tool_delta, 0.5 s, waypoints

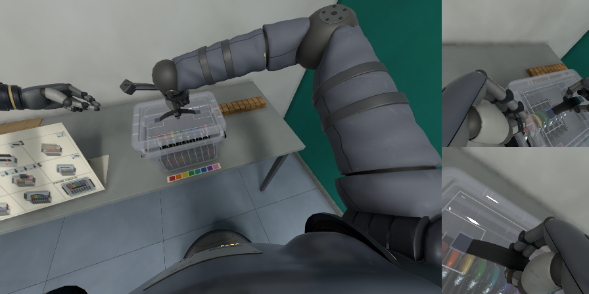R -163 370 423, -5 100 0, -21 -1 98, 1, tips 14 38 123, 23 57 125, 6 51 124, -10 43 56, -22 42 51. L -387 289 366, 85 52 -6, 3 -17 -99, 0, tips 15 -42 124, 23 -50 125, 6 -50 125, -10 -41 60, -21 -40 55. Base. Camera 625, 0 81 59, 100 0 0

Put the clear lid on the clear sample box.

R499500511502501499499t503516494i499493498m499494497r500500500l501499501 L500500500500500500501t500496499i500502500m500502500r500500500l501500500 B500500500
